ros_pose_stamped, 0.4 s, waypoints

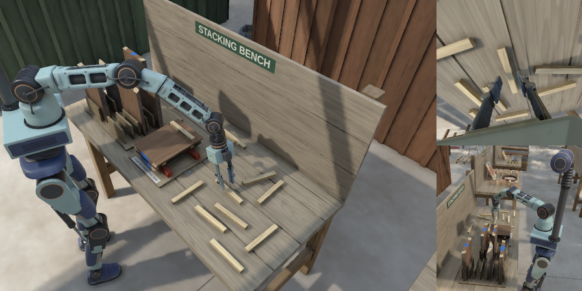R 627 -398 49, 7 -27 -96, 97 26 0, 42. Base. Camera 191 -1221 1144, 31 65 -69, 90 -43 1
pose: {position: {x: 0.6270, y: -0.3984, z: 0.0488}, orientation: {x: 0.603, y: 0.785, z: -0.084, w: 0.111}}
gripper: {position: 0.0418}
base: {forward: 0.0000, left: 0.0000, turn_left: 0.000}

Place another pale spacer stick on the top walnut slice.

pose: {position: {x: 0.6294, y: -0.4070, z: 0.0166}, orientation: {x: 0.603, y: 0.785, z: -0.083, w: 0.113}}
base: {forward: -0.0002, left: 0.0001, turn_left: 0.000}
